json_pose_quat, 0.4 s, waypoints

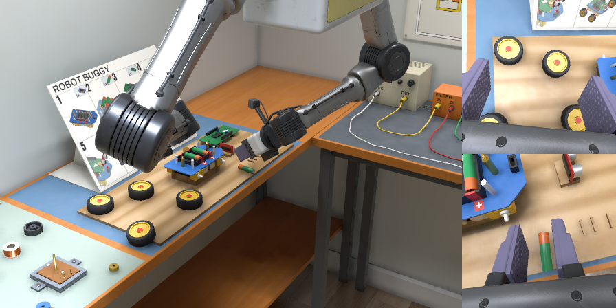R 239 -103 917, 78 -8 -62, -11 -99 -1, 28. L 311 224 1038, 78 -17 -61, -21 -98 0, 94. Base. Camera -602 1199 1672, 51 -74 -44, -83 -56 -1
{"right": {"position": [0.239, -0.103, 0.917], "rotation": [0.021, 0.899, -0.051, 0.435], "gripper": 0.028}, "left": {"position": [0.311, 0.224, 1.038], "rotation": [0.047, 0.892, -0.093, 0.440], "gripper": 0.094}, "base": [0.000, 0.000, 0.000]}

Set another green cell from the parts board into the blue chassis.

{"right": {"position": [0.239, -0.103, 0.884], "rotation": [0.022, 0.898, -0.055, 0.435]}, "left": {"position": [0.312, 0.225, 1.038]}}
